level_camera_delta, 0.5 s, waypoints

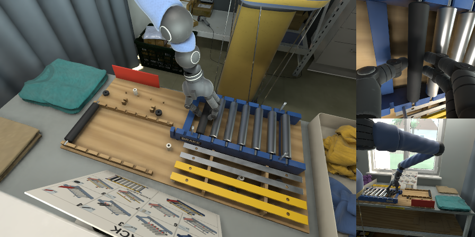R 111 581 450, 31 94 -12, 89 -33 -30, 26, tips 0 -25 176, 15 23 177, -15 23 178. Base. Camera 653, 0 81 59, 100 0 0

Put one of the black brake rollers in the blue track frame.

R501500500500500500505t500498500i500502500m500503500 B500500500
